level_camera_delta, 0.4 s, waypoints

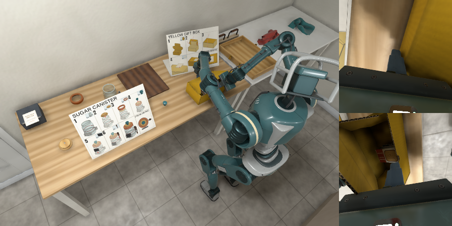R 396 1007 930, -25 90 37, 48 44 -76, 0. L 286 1100 1080, 0 100 1, 55 1 -84, 0. Base. Camera 1159, 6 82 57, 100 -7 0

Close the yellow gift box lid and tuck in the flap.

R503541496496499498501 L501503500500501500501 B500500500
